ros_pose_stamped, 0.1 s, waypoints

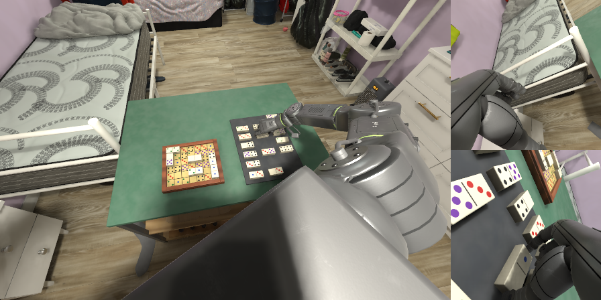R 443 -490 748, 34 -15 -93, 40 92 0, 37, tips 13 5 104, 13 73 105, 6 37 60, -8 34 53, -18 33 48. L 434 364 1135, 0 0 -100, -100 0 0, 81, tips 13 10 103, 18 -89 104, 3 -90 105, -11 -90 102, -24 -88 86. Base. Head -35 57. Camera 110 -40 1417, 45 -31 -84, -57 -82 0
right_pose: {position: {x: 0.4435, y: -0.4902, z: 0.7476}, orientation: {x: 0.200, y: 0.961, z: -0.039, w: 0.186}}
right_gripper: {position: 0.0372}
right_thumb: {thumb_x: 0.0126, thumb_y: 0.0054, thumb_z: 0.1044}
right_index: {index_x: 0.0129, index_y: 0.0733, index_z: 0.1054}
right_middle: {middle_x: 0.0056, middle_y: 0.0370, middle_z: 0.0598}
right_ring: {ring_x: -0.0082, ring_y: 0.0338, ring_z: 0.0528}
right_little: {little_x: -0.0180, little_y: 0.0329, little_z: 0.0480}
left_pose: {position: {x: 0.4337, y: 0.3637, z: 1.1346}, orientation: {x: 0.707, y: -0.707, z: -0.001, w: 0.001}}
left_gripper: {position: 0.0806}
left_thumb: {thumb_x: 0.0127, thumb_y: 0.0104, thumb_z: 0.1033}
left_index: {index_x: 0.0177, index_y: -0.0890, index_z: 0.1042}
left_middle: {middle_x: 0.0034, middle_y: -0.0895, middle_z: 0.1052}
left_ring: {ring_x: -0.0105, ring_y: -0.0901, ring_z: 0.1021}
left_little: {little_x: -0.0237, little_y: -0.0879, little_z: 0.0857}
base: {forward: 0.0000, left: 0.0000, turn_left: 0.000}
head: {pan: -0.605, tilt: 0.993}

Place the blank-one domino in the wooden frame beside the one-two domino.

right_pose: {position: {x: 0.4440, y: -0.4833, z: 0.7809}, orientation: {x: 0.197, y: 0.962, z: -0.038, w: 0.187}}
right_gripper: {position: 0.0225}
right_thumb: {thumb_x: 0.0136, thumb_y: 0.0184, thumb_z: 0.1043}
right_index: {index_x: 0.0138, index_y: 0.0605, index_z: 0.1054}
right_middle: {middle_x: 0.0056, middle_y: 0.0370, middle_z: 0.0582}
right_ring: {ring_x: -0.0082, ring_y: 0.0338, ring_z: 0.0509}
right_little: {little_x: -0.0179, little_y: 0.0329, little_z: 0.0477}
left_pose: {position: {x: 0.4334, y: 0.3638, z: 1.1347}, orientation: {x: 0.707, y: -0.707, z: 0.000, w: 0.000}}
base: {forward: 0.0000, left: 0.0001, turn_left: 0.000}
